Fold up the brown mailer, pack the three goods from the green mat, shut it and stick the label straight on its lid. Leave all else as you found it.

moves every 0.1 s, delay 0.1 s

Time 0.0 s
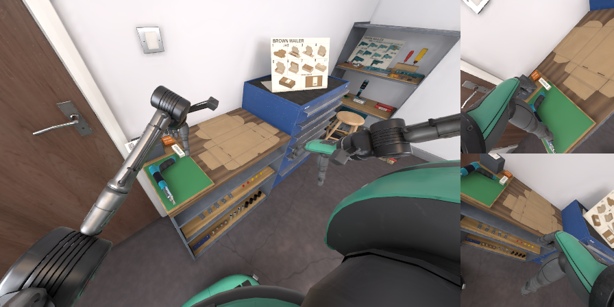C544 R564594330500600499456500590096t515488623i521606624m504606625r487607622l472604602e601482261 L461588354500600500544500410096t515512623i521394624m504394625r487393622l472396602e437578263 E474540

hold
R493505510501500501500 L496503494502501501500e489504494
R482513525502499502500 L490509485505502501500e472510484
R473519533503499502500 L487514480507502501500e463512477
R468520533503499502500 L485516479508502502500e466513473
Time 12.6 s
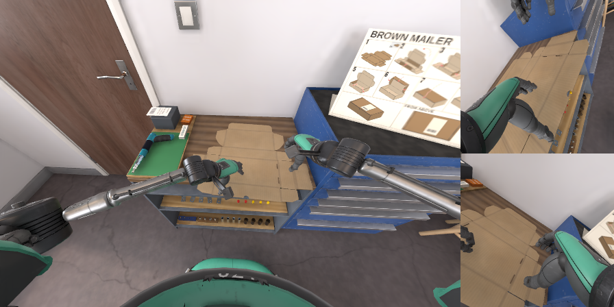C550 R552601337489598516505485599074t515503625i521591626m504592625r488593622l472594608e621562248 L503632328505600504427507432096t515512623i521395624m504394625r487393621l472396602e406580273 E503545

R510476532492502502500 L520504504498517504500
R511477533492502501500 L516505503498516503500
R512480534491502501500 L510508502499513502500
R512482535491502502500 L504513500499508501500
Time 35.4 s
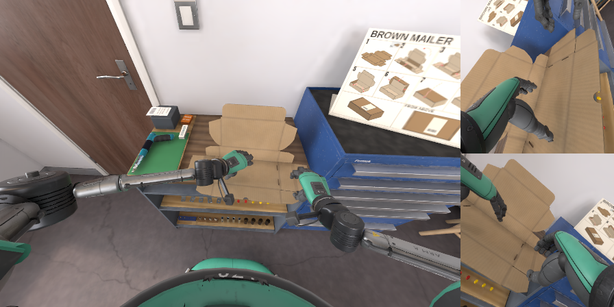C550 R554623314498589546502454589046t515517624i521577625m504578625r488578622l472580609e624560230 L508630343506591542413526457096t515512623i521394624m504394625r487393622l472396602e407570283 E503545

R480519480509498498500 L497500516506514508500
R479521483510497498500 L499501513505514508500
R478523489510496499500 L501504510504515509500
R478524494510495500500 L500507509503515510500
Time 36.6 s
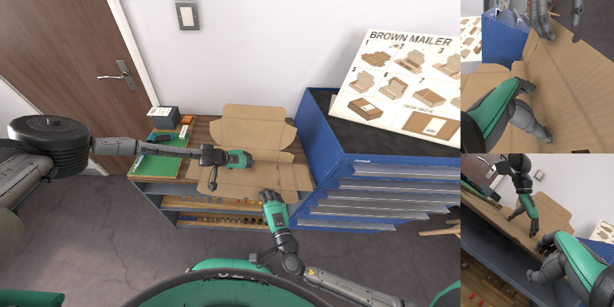C549 R531644315489571570489429570046t515517624i521577625m504578625r488578622l472580609e606588230 L508640353503586551400503500096t511513622i517394624m504394625r487393622l472396602e419553299 E503545

R503498523 Li504500500
R503497519 Lt507498501
R502491511498503501500 Lt508498501i505500500
R501485503496506501500 Lt508497502i506500501
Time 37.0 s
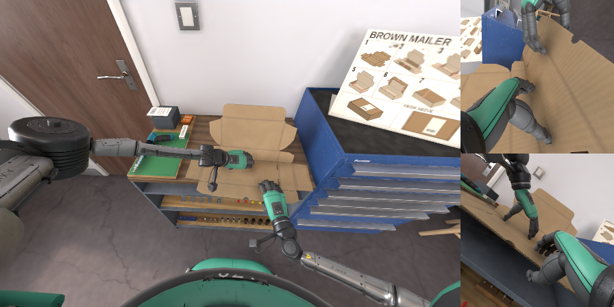C550 R531642322490571569490430571046t515516624i521577625m504578625r488578622l472580609e605588232 L508640352503586551400504500096t511514622i517394623m504394625r487393622l472396602e419553299 E503545

R501483500494505502500 Lt509496502
R501483502493503503500 Lt510496502i507500501
R502483505492502503500 Lt510496502i508501501
R502482509491502503500t499504500 Lt510496502
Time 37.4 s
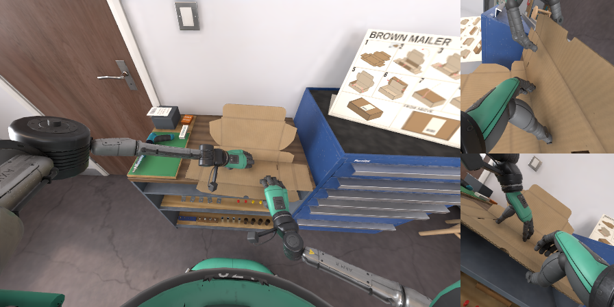C550 R532636321491578562497437578051t515511624i521577625m504578625r488578622l472580609e607586231 L508640353503586551400503500096t512514622i517394624m504394625r487393622l472396602e419553299 E503545

R502482512491502504500t499506500e507492511 Lt510495502i509501500
R502483514490502504500t500508500 Lt510495502
R503486516490502504500t500510500 Lt511495502i509501500
R503489517490501504500t501511500 Lt511494502i510501500
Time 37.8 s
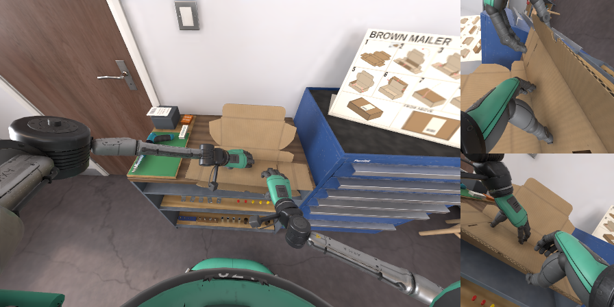C550 R532630325488585551502449586052t514510624i521577625m504578625r488578622l472580609e610583236 L508640353502586551400503499096t514514622i519395624m504394625r487393622l472396602e419553299 E503545

R503491519491499504500t501512499
R504492522491499504500t501514499 Li510501501
R504495524491499504500t501516499 Lt511493503
R504498525491499503500t501517499
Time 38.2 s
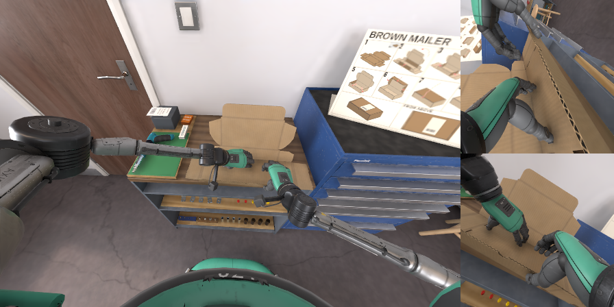C550 R533628332482590538503461592053t514510625i521577625m504578625r488578622l472580609e611581242 L508639353502586551400503499096t515513623i520393624m504394625r487393622l472396602e419553299 E503545

R504501525491500502500t502518498 Li510502501
R503504525491500501500t502518498 Lt511493502i510503501
R503506523492500500500t502518498
R503507521493501500500t502518498
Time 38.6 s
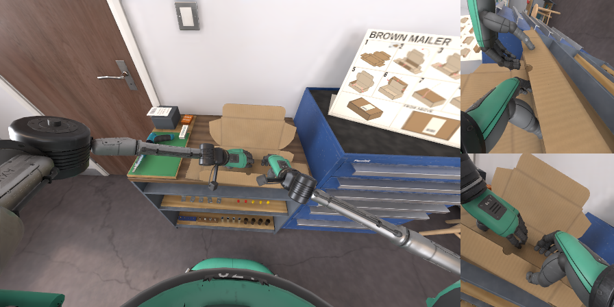C550 R534629339480595526503474597048t515515625i521577625m504578625r488578622l472580609e609580249 L508639353502586551400503499096t515513623i521393624m504394625r487393622l472396602e419553299 E503545

R503510518494501500500 Li509503501
R503511515496500500500
R503510511498500500500
Lt511492503i509504502
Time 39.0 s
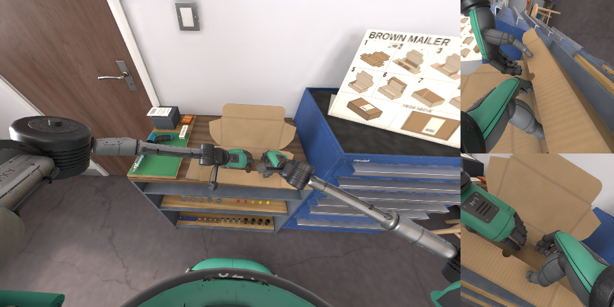C549 R534631343479596518503482598049t516513625i521577625m504578625r488578622l472580609e608580254 L508639354502586551400503499096t515513623i521393624m504394625r487393622l472396602e419553300 E503545

Rt500519497
hold
Rt500520497
Li509506502
Rt499521497
Li509507502
Rt499522496
hold
Rt499523496 Lt512492503i509508503
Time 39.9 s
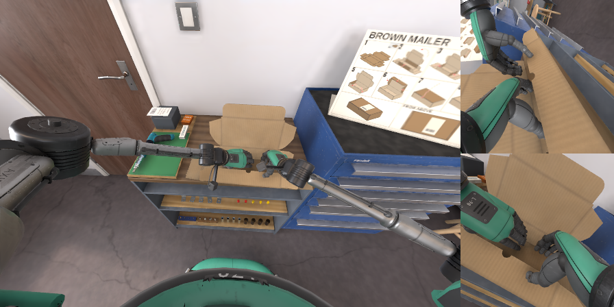C549 R534631343479596517503483598049t515514624i521577625m504578625r488578622l472580609e608580254 L508639354502586551400503499096t515512623i521392623m504394625r487393622l472396602e419553300 E503545

R502505504500499499500
R501501500498497499500t499524496
R500498495496496500500e507491502 Li508508503
R499498489495496500500e508489501
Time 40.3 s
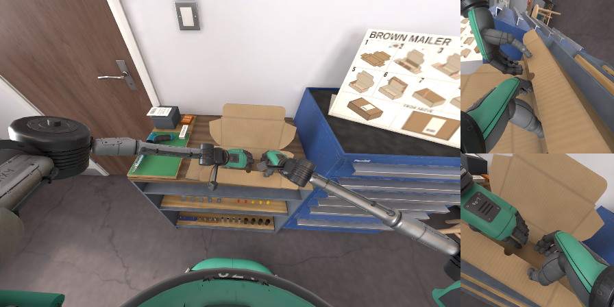C550 R534630340479597512499487599036t515527623i521577625m504578625r488578622l472580609e609577254 L508639353503586551400503499096t515513623i522393624m504394625r487393622l472396602e419553299 E503545

R498501486493495500500t500509498
R497504484492494500500t500502499 Li507508503
R495510479491494499500t500496501
R493512477491495499500t500492502
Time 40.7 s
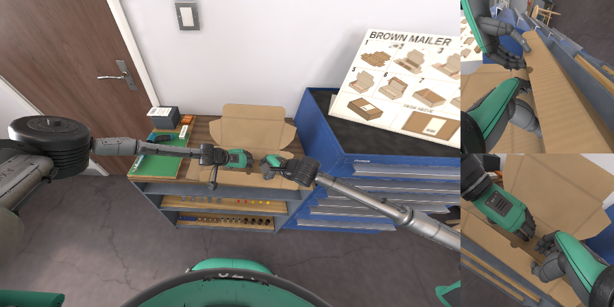C550 R532631331479598500490498600030t515533621i521577625m504578625r488578622l472580609e611574254 L508639353503586551400503499096t515514623i522394624m504394625r487393622l472396602e419553299 E503545

R495508485494497499500t500490502 Lt512490503i507508502
R498503495t501489502
R500501501499500500500t501490501
Rt500493501 Lt511489503
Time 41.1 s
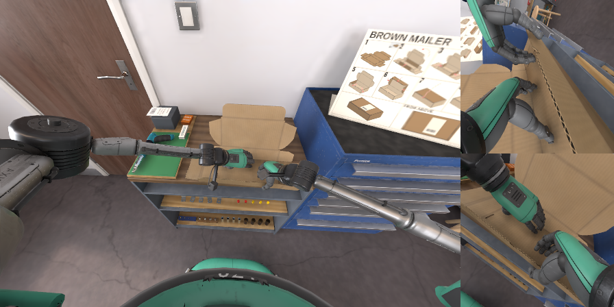C550 R530633327480598494488503599042t515521624i521577625m504578625r488578622l472580609e611575254 L508639353503586551400504500096t515514622i522395624m504394625r487393622l472396602e419553299 E503545

R501501502 Lt511488503
Rt500498500
R500501501t500503500i500497500m500498500r500497500l500497500 Lt506490503i503507502m500502500r500503500l500502501
R500501499t500505500i500495500m500496500r500494500l500495500 Lt502488503i500510502m500508500r500509500l500506503
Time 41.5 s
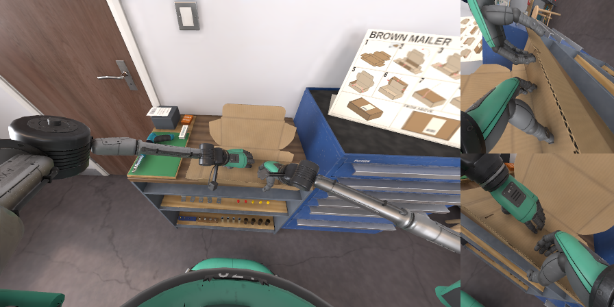C550 R531633327480598494488504599045t515517624i521577625m504577625r488578622l472579609e611574254 L508639353503586551400504500096t515515622i521395624m504394625r487394622l472396603e419553299 E503545

R500501496500499500500i500495500m500496500l500495500 L496513497t501484502i500513501m500512500r500512500l500508504
Rt500504500i500495500m500496500r500494499l500495500 L496500499t502481503i502512501m500512500r500512500
R501501500t500504500i500495500m500496500r500494500l500495500 L496486500498499501500t504481502i503512501m500512500r500512500l500505502
Rt500504500i500495500m500496500r500495500l500495500 L497476500496495500500t503486501i502512501m500512500r500512500l501507503
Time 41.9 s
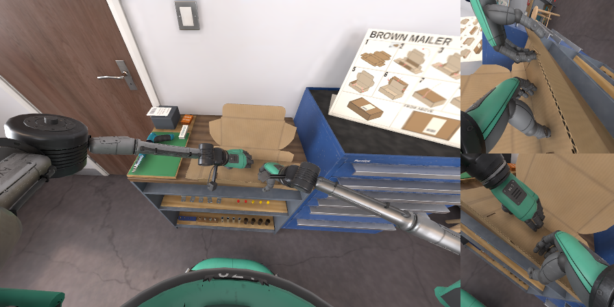C550 R531633325480598494487503599033t515523624i521570625m504572625r488570622l472573609e612574252 L507637351502587549400503499076t514498624i521406625m504409625r487409622l472404607e418550299 E503545

Rt500504500i500495500m500496500r500495500l500495500 L498468498494490498500t501488500i500511500m500512500r500512500l501511503
Rt500504500i500495500m500496500r500494500l500495500 L495467495492487497500t500486500i500512500m500512500r500512500l500515502e487484497
Rt500504500i500495500m500496500r500495500l500495500 L491470493491486497500t500488500i500511500m500512500r500512500l500513500e485485495
Rt500504500i500495500m500496500r500495500l500495500 L488473492491485497500t500490500i500512500m500512500r500511500l500510499e484489493
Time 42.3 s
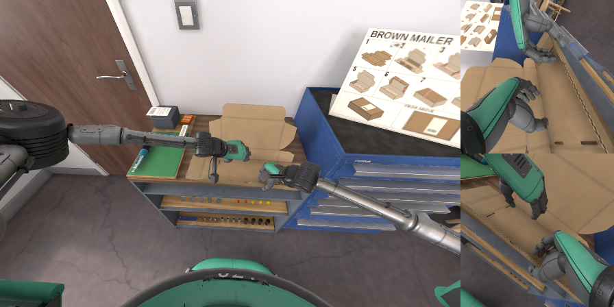C550 R531633325480598494487503599023t515528624i521564625m504567625r488563622l472566609e612574252 L504624350498592540402506481046t515482625i521419625m504425626r487424622l473421609e412544297 E503545

Rt500505500i500495500m500496500r500494500l500495500 L487478491490485497500t500492500i500512500m500505500r500505500l500505500e483492492
Rt500504500i500495500m500496500r500495500l501495500 L487485492490485497500t500498500i500505500m500504500r500504500l500505500e485496492
Rt500505500i500495500m500496500r500494500l501494500 L487492492490485497500t500497500i500505500l500504500e488500493
Rt500505500i500495500m500496500r500494500l500495500 L487496493491485496500t501488497i500507498m500505498e490502493
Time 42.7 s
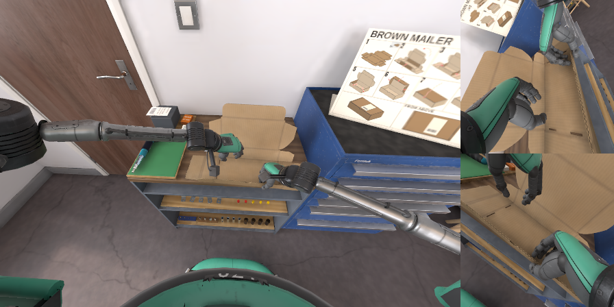C550 R531633325480598494487503599012t515533625i521558626m504562625r488557622l473560609e612574252 L499617345495597525409506459031t515476625i521429626m504432626r487431622l473428609e406541294 E503545

Rt500505500i500494500m500496500r500494500l500495500 L487500493491485496500t500498500i500503500m500501500e490503493
Rt500505500i500494500m500496500l500495500 L487500494491485497500m500499500l500501500
Rt500500499i500499499m500495500 L487501494490485497500
R500500503t500500499i500499499m500495500 L486500495490485497500
